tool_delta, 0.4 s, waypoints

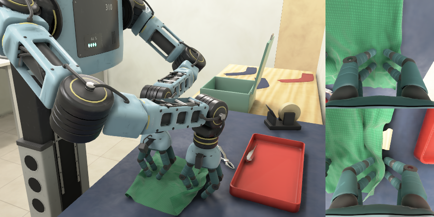R 101 466 651, -3 100 4, 92 5 -40, 18, tips 19 -18 131, 19 16 131, -19 16 131, -19 -17 131. L -15 469 736, 1 100 0, -91 0 41, 14, tips 18 15 131, 19 -15 131, -19 -15 131, -19 15 131. Base. Camera 485, 0 35 94, 100 -1 0

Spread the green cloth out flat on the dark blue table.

R496512500495497500499t500502500i500500501m500500500r500501500 L500501503499500500503t501503501i500500500m500501500r500500500 B500500500
